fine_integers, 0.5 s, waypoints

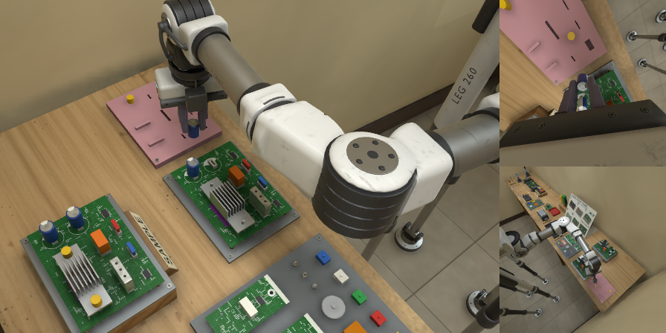R 560 -415 72, 0 1 -100, -91 40 0, 20. Base. Camera 902 83 758, -42 -42 -80, -77 64 7
56014,-41464,7204,-17123,26303,92,2013,0,0,0

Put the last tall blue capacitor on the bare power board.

56073,-38367,7295,-27799,14658,94,913,-4,9,2
